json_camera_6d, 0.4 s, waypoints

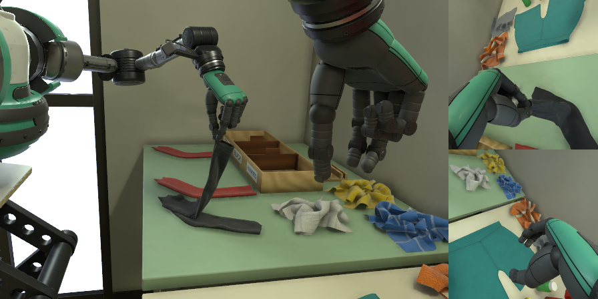R 117 12 354, -5 96 27, 78 -13 62, 49, tips 15 15 125, 23 79 126, 6 79 126, -10 40 66, -22 39 59. L -11 -32 787, -11 94 32, -71 -30 64, 0, tips 15 -38 125, 18 -51 125, 6 -45 63, -10 -43 56, -22 -42 51. Base. Camera 377, 4 -96 -26
{"right": {"position": [0.117, 0.012, 0.354], "rotation": [-0.628, -0.236, 0.742, 0.777, -0.130, 0.616], "gripper": 0.049, "thumb": [0.015, 0.015, 0.125], "index": [0.023, 0.079, 0.126], "middle": [0.006, 0.079, 0.126], "ring": [-0.010, 0.040, 0.066], "little": [-0.022, 0.039, 0.059]}, "left": {"position": [-0.011, -0.032, 0.787], "rotation": [-0.701, 0.154, -0.697, -0.705, -0.297, 0.644], "gripper": 0.000, "thumb": [0.015, -0.038, 0.125], "index": [0.018, -0.051, 0.125], "middle": [0.006, -0.045, 0.063], "ring": [-0.010, -0.043, 0.056], "little": [-0.022, -0.042, 0.051]}, "base": [0.000, 0.000, 0.000]}

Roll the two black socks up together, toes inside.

{"right": {"position": [0.117, 0.012, 0.354], "rotation": [-0.628, -0.237, 0.742, 0.777, -0.130, 0.616], "gripper": 0.049, "thumb": [0.015, 0.015, 0.125], "index": [0.023, 0.079, 0.125], "middle": [0.006, 0.079, 0.125], "ring": [-0.010, 0.040, 0.066], "little": [-0.021, 0.038, 0.059]}, "left": {"position": [0.000, -0.003, 0.778], "rotation": [-0.619, 0.174, -0.766, -0.778, -0.274, 0.566], "gripper": 0.000, "thumb": [0.016, -0.050, 0.121], "index": [0.019, -0.039, 0.121], "middle": [0.006, -0.044, 0.063], "ring": [-0.010, -0.043, 0.056], "little": [-0.022, -0.041, 0.051]}, "base": [0.000, 0.000, 0.000]}
